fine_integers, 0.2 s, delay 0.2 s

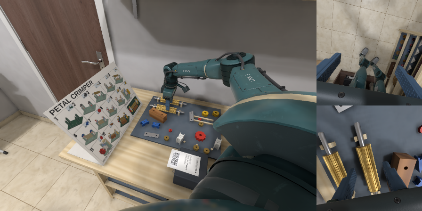R 499 -505 70, 0 1 -100, -49 87 1, 54. L 360 329 298, 0 0 -100, 49 -87 0, 110. Base. Head -42 41. Camera 92 -57 586, 56 -51 -66, -67 -74 0
49899,-50536,6954,7878,-30397,-122,5371,35990,32867,29836,30394,7922,48,11000,0,0,0,-7331,7152

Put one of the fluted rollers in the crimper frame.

49864,-50719,6355,8030,-30309,-27,5371,35980,32901,29844,30389,7926,49,11000,2,0,0,-7331,7152
